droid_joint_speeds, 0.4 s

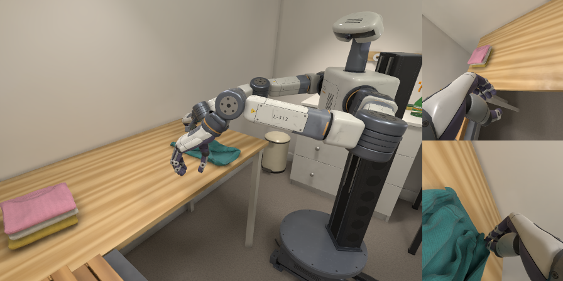R joints 86 -8 -111 28 -127 87 -115, 738 -133 830, -14 -52 -84, 85 -49 16, 0, tips 16 40 125, 22 52 126, 4 46 125, -13 47 122, -28 49 109. L joints 100 64 -91 77 85 -63 12, 650 455 962, 0 0 -100, -100 3 0, 32, tips 15 -23 124, 21 -70 125, 4 -70 125, -12 -71 122, -28 -73 109. Torso joints 579. Base. Camera 557 1024 1315, 6 -90 -42, -100 -7 1

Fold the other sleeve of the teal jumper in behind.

[-0.12, -0.07, 0.03, -0.01, -0.42, -0.03, 0.12, 1.00, 0.000, 0.000, 0.000, 0.000, 0.000, 0.000, 0.000, 0.000, 0.000, 0.000, 0.000, 0.000, 0.000, 0.000, 0.000, 0.02, -0.01, 0.03, -0.01, 0.00, -0.04, -0.01, 0.67, 0.000, 0.000, 0.000, 0.000, 0.000, 0.000, 0.000, 0.000, 0.000, 0.000, 0.000, 0.000, 0.000, 0.000, 0.000, -0.017, 0.000, 0.000, 0.000]
